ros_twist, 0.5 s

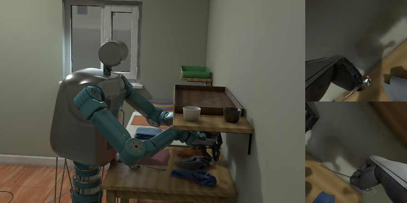R 653 -71 91, 44 2 -90, 90 3 44, 0, tips 16 42 124, 21 48 125, 5 48 124. L 655 157 70, 19 3 -98, -97 -15 -20, 0, tips 16 -38 123, 21 -51 124, 5 -52 124. Base. Camera 648 -1768 710, -17 96 -21, 98 18 4

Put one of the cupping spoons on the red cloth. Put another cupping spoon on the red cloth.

right_twist: {linear: {x: 0.000, y: 0.000, z: 0.000}, angular: {x: 0.00, y: 0.00, z: 0.00}}
right_gripper: {position: 0.000}
right_thumb: {thumb_x: -0.003, thumb_y: 0.002, thumb_z: -0.001}
right_index: {index_x: 0.000, index_y: 0.000, index_z: 0.000}
right_middle: {middle_x: 0.000, middle_y: -0.003, middle_z: -0.002}
left_twist: {linear: {x: -0.024, y: 0.022, z: 0.030}, angular: {x: 0.02, y: -0.17, z: -0.03}}
left_gripper: {position: 0.000}
left_thumb: {thumb_x: 0.000, thumb_y: 0.000, thumb_z: 0.000}
left_index: {index_x: 0.000, index_y: 0.000, index_z: 0.000}
left_middle: {middle_x: 0.000, middle_y: 0.000, middle_z: 0.000}
cmd_vel: {linear: {x: 0.000, y: 0.000}, angular: {z: 0.000}}
